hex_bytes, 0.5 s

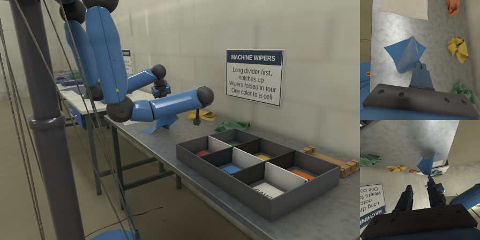R 26 297 1186, -27 40 88, -96 0 -29, 38. L -114 327 1450, 0 83 56, 92 -21 33, 2. Base. Camera 512, -1 29 96, 100 5 0

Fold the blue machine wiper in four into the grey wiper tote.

7598679DF8127C17FF98992596C4CE61367C80EFFF800800800
